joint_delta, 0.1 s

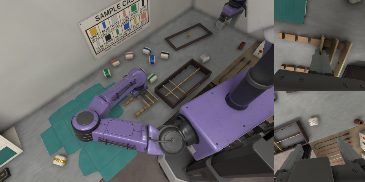R joints 170 -19 -31 111 47 -84 -13, 410 -355 269, 0 0 -100, 0 -100 0, 94. L joints 110 57 59 125 -65 -86 -78, 405 197 26, 0 0 -100, 19 -98 0, 3. Torso joints 655. Base. Camera -12 357 846, 48 -17 -86, -48 -87 -10

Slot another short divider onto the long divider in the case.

L506501502501508495501497 B500500500
